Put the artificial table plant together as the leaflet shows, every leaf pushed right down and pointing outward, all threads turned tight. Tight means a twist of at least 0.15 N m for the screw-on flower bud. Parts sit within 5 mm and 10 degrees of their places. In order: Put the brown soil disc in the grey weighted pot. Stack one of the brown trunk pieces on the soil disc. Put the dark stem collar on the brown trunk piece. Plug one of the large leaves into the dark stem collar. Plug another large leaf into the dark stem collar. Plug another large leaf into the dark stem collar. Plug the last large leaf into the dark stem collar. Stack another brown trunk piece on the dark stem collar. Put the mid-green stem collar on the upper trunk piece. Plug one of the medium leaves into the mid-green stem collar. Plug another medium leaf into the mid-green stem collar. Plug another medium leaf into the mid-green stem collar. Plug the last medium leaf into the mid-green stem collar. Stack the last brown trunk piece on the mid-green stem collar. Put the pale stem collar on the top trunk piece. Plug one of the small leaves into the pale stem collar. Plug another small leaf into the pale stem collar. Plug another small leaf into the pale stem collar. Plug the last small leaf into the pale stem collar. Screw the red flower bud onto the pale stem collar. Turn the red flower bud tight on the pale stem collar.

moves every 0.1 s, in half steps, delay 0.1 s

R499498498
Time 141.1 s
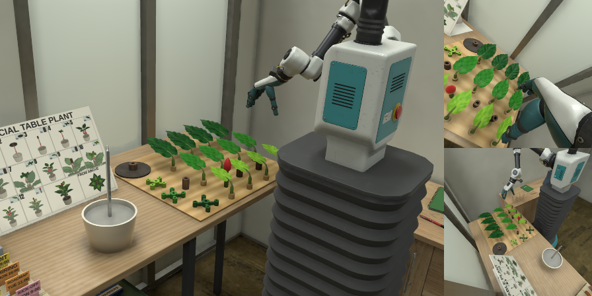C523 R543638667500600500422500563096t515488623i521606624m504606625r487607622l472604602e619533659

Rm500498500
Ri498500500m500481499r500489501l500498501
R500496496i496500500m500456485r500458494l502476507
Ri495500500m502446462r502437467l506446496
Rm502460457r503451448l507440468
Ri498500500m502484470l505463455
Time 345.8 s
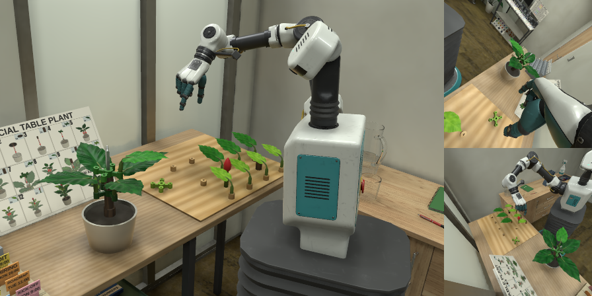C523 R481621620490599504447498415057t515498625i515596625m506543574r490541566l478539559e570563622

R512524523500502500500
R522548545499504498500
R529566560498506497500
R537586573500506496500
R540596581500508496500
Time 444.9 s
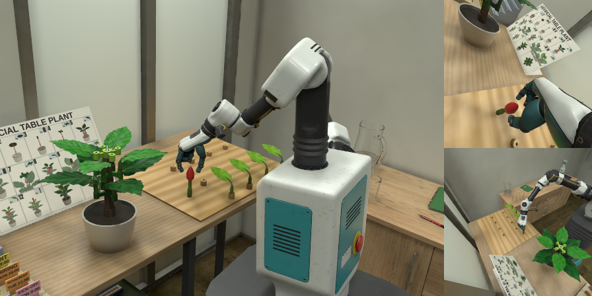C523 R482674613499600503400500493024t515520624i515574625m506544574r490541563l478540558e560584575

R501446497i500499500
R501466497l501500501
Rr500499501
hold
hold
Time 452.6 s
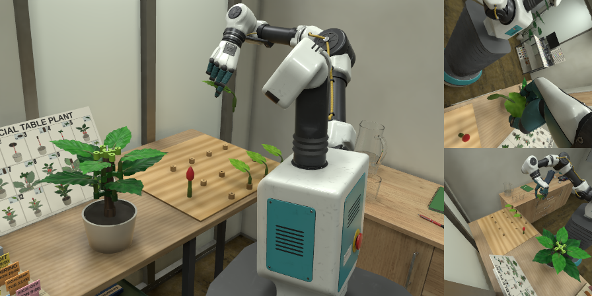C523 R499600588469595502495500400021t514520623i515569625m506545564r490542557l478541552e574562564

B507495562
B507495569
B508495574
B509494577
B509494579
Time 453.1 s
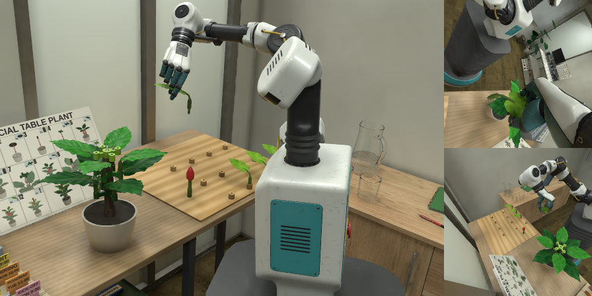C523 R466600576469595494519500402022t515520624i515569625m506545564r490542557l478541552e546562571

B509494579
B509494579
B509494574
B508495571
B507495562
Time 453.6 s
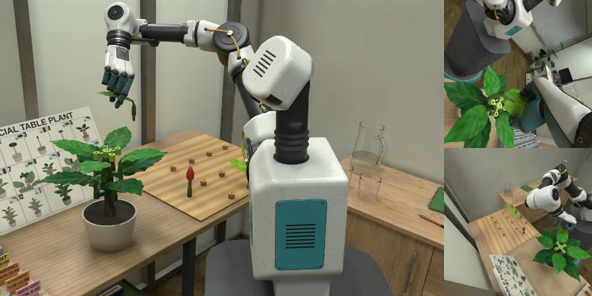C523 R432600552472595485547500411022t515520624i515569625m506545564r490542557l478541552e510562569

B506496554
B505497545
B503497535
B502498523
B501499511
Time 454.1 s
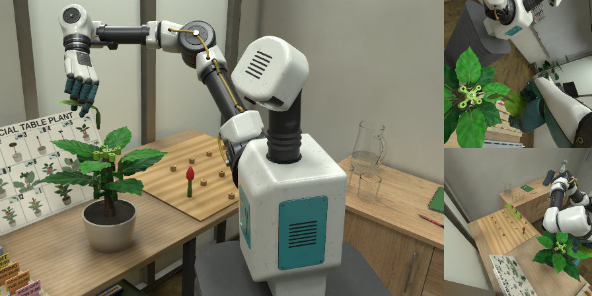C523 R416600533475595481561500421022t515520624i515569625m506545564r490542557l478541552e488562563

hold
hold
hold
hold
R499510498502502496500
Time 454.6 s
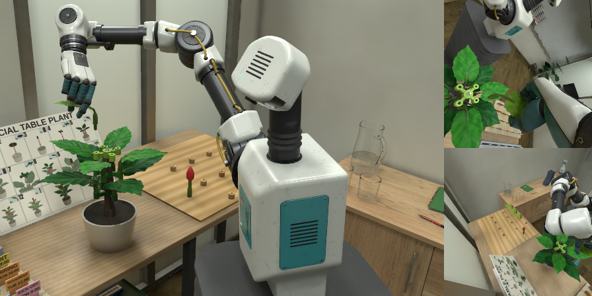C523 R415600532475595480562500421022t515520624i515569625m506545564r490542557l478541552e486562562

R498524497503502493500
R498542497
R499552498502502499500
R502550499
R503538501500504500500
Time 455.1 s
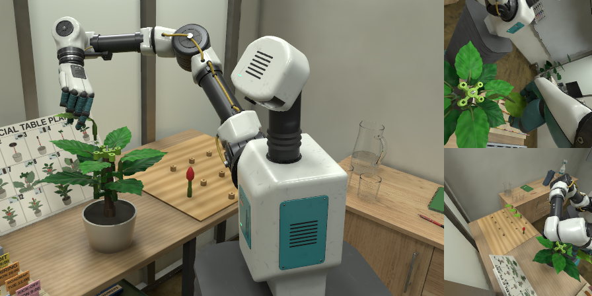C523 R414609532478596482561499420022t515520624i515569625m506545564r490542557l478541552e484564563

R503518498500502500500
hold
R502498496
hold
hold
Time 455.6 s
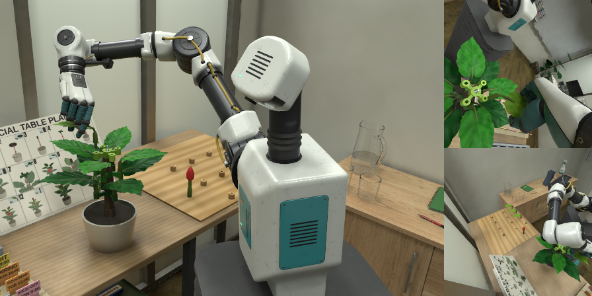C523 R414613532478596483560499420022t515520624i515569625m506545564r490542557l478541552e484566565

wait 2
R503500498
R503504498501500502500
R504504500
R504502500
R503502498
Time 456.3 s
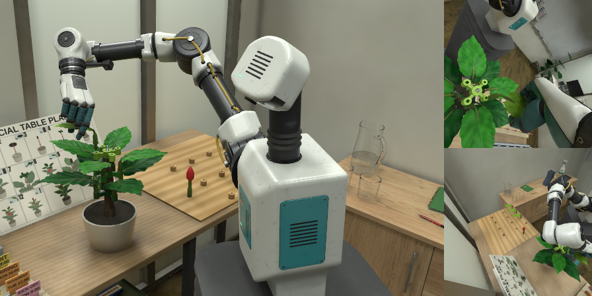C523 R414614532477596483560500420022t515520624i515569625m506545564r490542557l478541552e485567566

R503504498
R503504498
R503504498
R503506498
R503508498
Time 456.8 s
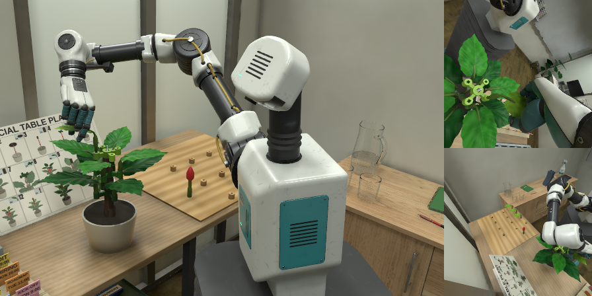C523 R414616532477596483560500420022t515520624i515569625m506545564r490542557l478541552e485567566

R505508497500498500500
R505508497500496500500
R505508497500494500500
R504508495
R506506494500496500500
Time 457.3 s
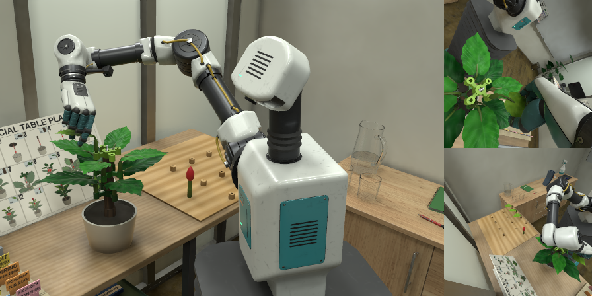C523 R415619532478596482562500422022t515520624i515569625m506545564r490542557l478541552e484568566

R505506497501496502500
R505504497
R503500498500498500500
hold
hold
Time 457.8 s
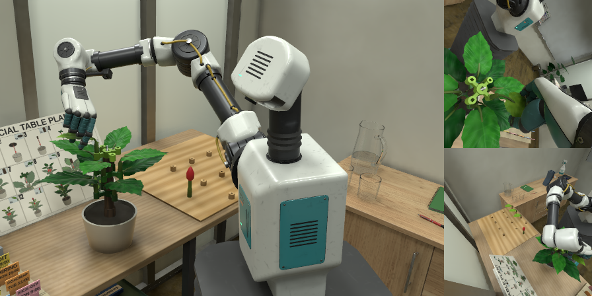C523 R415620531478596482564500423022t515520624i515569625m506545564r490542557l478541552e484569567

hold
Rt501503500i501497500
Rt499500500i500499500
Rt500498500i500502500
Rt500496500i500504500
Rt501490500i500512500m500499503r500500502l500500502
Rt501486500i500517500m500499506r500500504l500499504
Rt500491500i500512500m500499507r500499503
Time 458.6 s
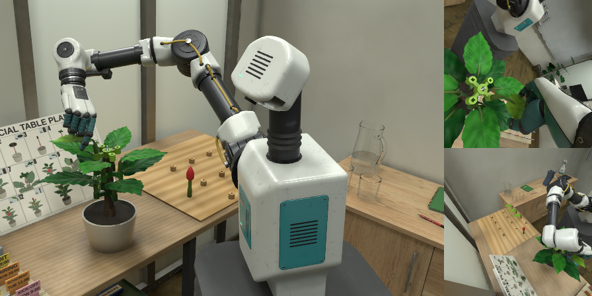C523 R415620531478596482564500423034t515512624i515578625m506544566r490542558l478541553e484569566

Rt500497500m500500506r500497504l501498503
Rr500498504l501499503
Rm500500502l501499503
R503490498r500500502l500500502
R503478498m500500501r500500502
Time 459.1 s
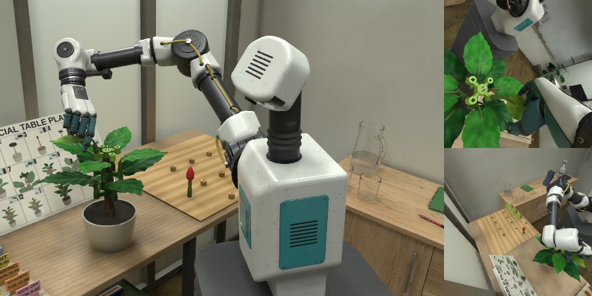C523 R415620531478596482564500423044t515506624i515587625m506543573r490540564l479539558e484569566

R503462498l500500501
R503446498r500501501
R503442498
R503450498
R503466498
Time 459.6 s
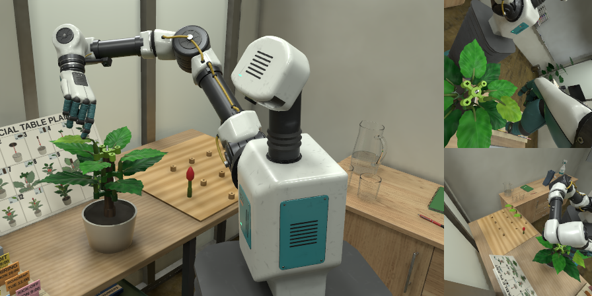C523 R415610531478596482564500423044t515506624i515587625m506543574r490540566l479539560e484565564

hold
R502494499
hold
hold
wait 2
B500500497
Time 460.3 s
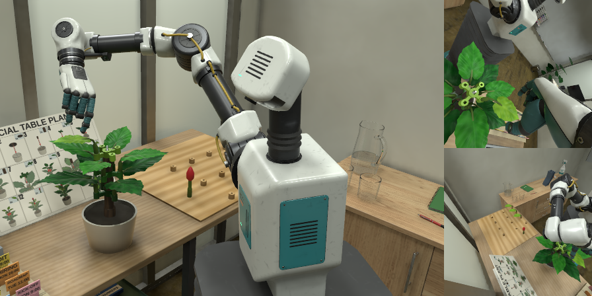C523 R415608531478596482564500423044t515506624i515587625m506543574r490540566l479539560e484564563

R503496498 B498499489
B496498476
B494497463
B493497452
B491496443
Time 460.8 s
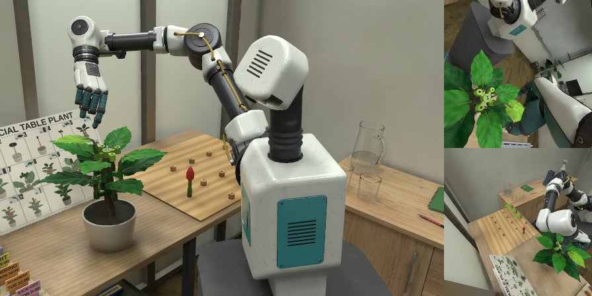C523 R423608543477596484557500418044t515506624i515587625m506543574r490540566l479539560e492564568

B490496433
B489495428
B488495423
B488495423
B488495423
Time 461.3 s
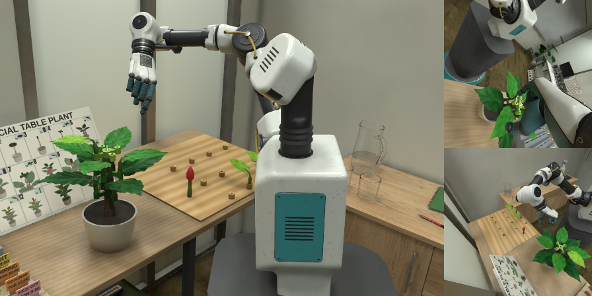C523 R452608574474596490534500406044t515506624i515587625m506543574r490540566l479539560e523564580

B488495426
B489496431
B491497439
B492497448
B493497458
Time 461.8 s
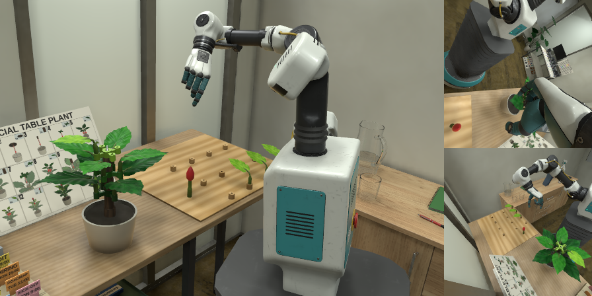C523 R487608596472596497509500400044t515506624i515587625m506543574r490540566l479539560e559564583

B496498471
B498499483
hold
hold
hold
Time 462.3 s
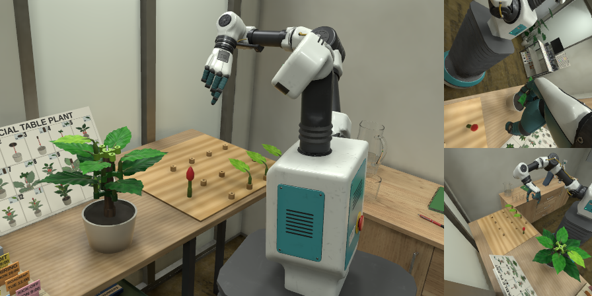C523 R499608601472596499502500400044t515506624i515587625m506543574r490540566l479539560e572564582

hold
hold
R506510506500504500500
R509526518501510497500
R515550535500516493500
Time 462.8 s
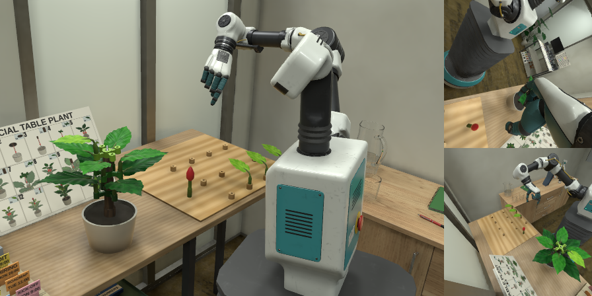C523 R499609601472596500500500400044t515506624i515587625m506543574r490540566l479539560e572564583

R521568551499522491500
R528588563498530489500
R535600570500536488500
R541606571499536487500
R544606569499538487500
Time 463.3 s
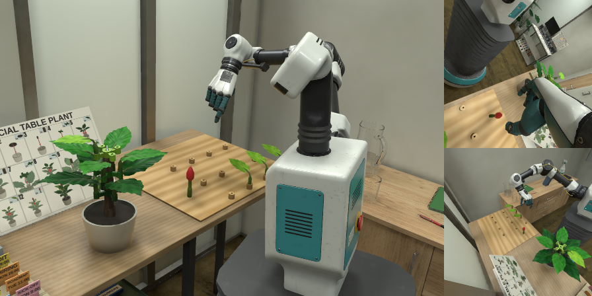C523 R505630616481598504478499403044t515506624i515587625m506543574r490540566l479539560e575575589

R547608567497538488500
R551608565497540488500
R554608563495538489500
R554606558495538489500
R550600549496534490500
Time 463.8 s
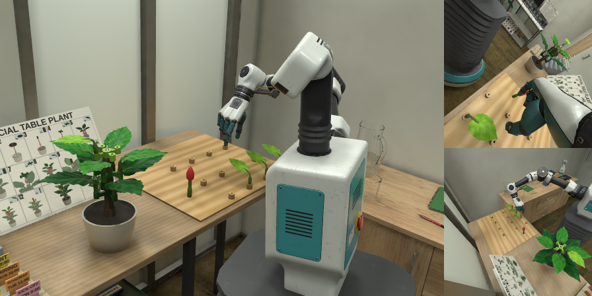C523 R516654632491600504451499413044t515506624i515587625m506543574r490540566l479539560e579591595

R542588537497528492500
R527568521
R513548506501506497500
R501524497
hold
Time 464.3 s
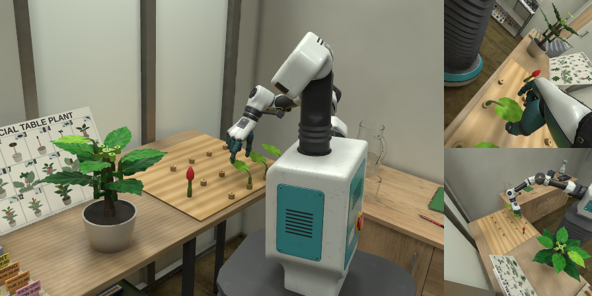C523 R525675640498600502435500424044t515506624i515587625m506543574r490540566l479539560e577600597

hold
R502496496
hold
R504506495
R503522493
R503538493499500503500
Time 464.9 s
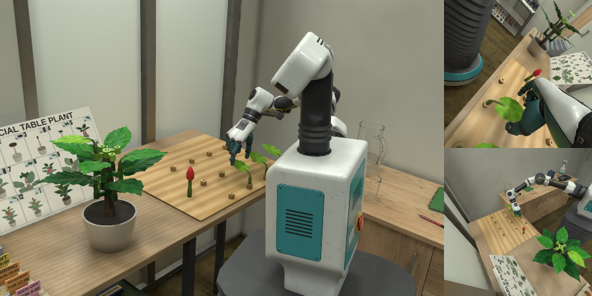C523 R524677640498600502435500424044t515506624i515587625m506543574r490540566l479539560e577601597

R504544495
R502536496
hold
hold
hold
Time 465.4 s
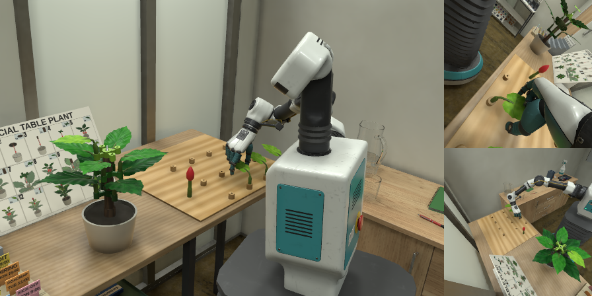C523 R525686640497600502435499424044t515506624i515587625m506543574r490540566l479539560e574604598

hold
R502496496
hold
Rt500511500i500487500
Rt500512500
Rt500511500i500488500
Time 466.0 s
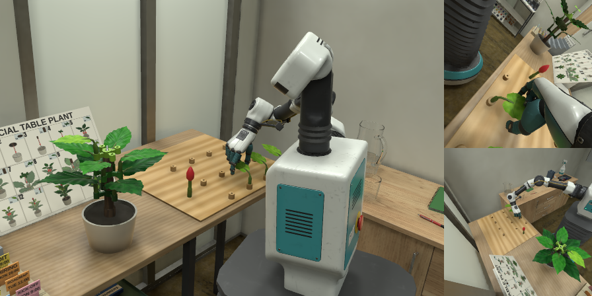C523 R525686640497600502435499424040t515509624i515584625m506543574r490540566l479539560e574604598

Rt500509500i500490500
Rt500508500i500495500
Rt500502500i500499500
Ri501495499m500500499r500500499l500500499
Rt501503499i501492498m500500497r500500497l501500497
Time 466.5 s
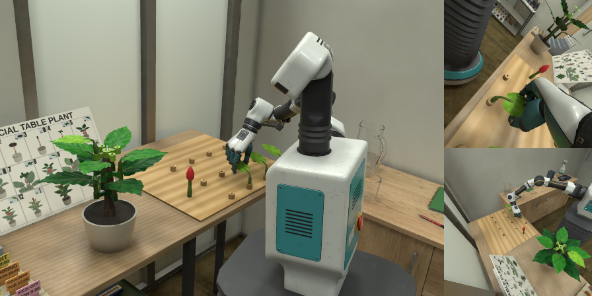C523 R525686640497600502435499424023t515520625i515572626m506543574r490540566l479539560e574604598

R501494494t501504499
R501488494t501508498i501493499m500500497r500500497l501500497
R502484496t500508499i500495500m500500497r500500497
R502482496t500507499m500500497r500500497l500500498
R502486496t500505500i500493499m500500497r500500497l500500498
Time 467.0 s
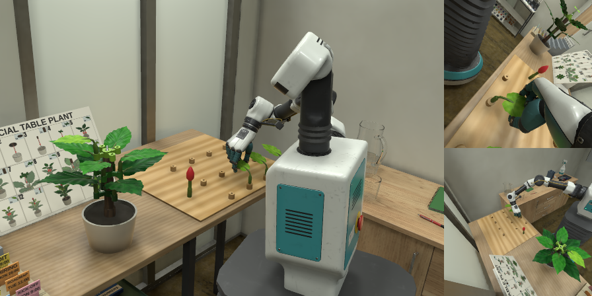C523 R525684640497600502435499424020t515521624i515569625m507543569r490540561l479539556e575603598

R501490494
Rm500500497r500501498l500501498
hold
hold
R502478496i501494499m500501499r499501499l500501499
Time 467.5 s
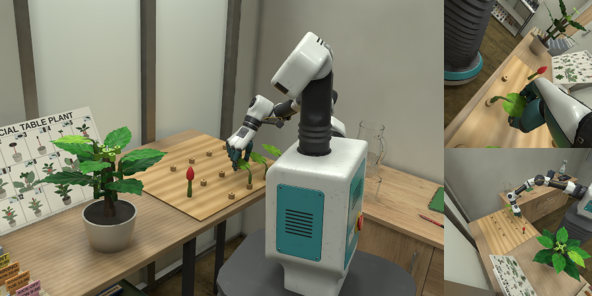C523 R525683640497600502435499424021t515520624i515569625m507544565r491541558l479540553e575603598

R502458496
R501428497
R498406497
R485378495500510500500
R472360494500522500500
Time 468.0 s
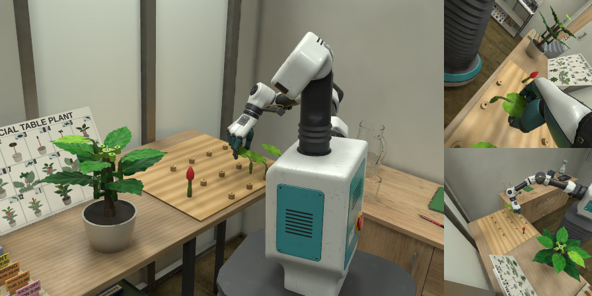C523 R524672640496600502435499424022t515520624i515569625m507544564r490542557l478541552e579600597

R454352494500536500500
R440356495502546499500
R430360495503552501500
R427360497503556501500
R427360497501558502500
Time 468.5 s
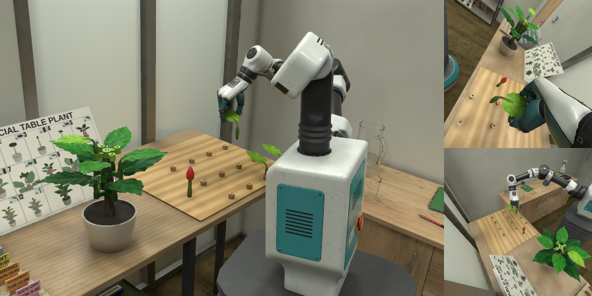C523 R511635640498600505413500451022t515520624i515569625m507544564r490542557l478541552e582587593

R429362496501558502500
R433370495502554503500
R440384495504546502500
R455412496503536501500
R469438496501526502500
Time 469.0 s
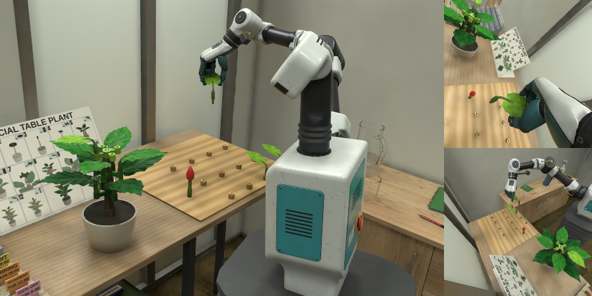C523 R495605640499600507400500492022t515520624i515569625m507544564r490542557l478541552e574570587

R485468498
hold
hold
hold
hold
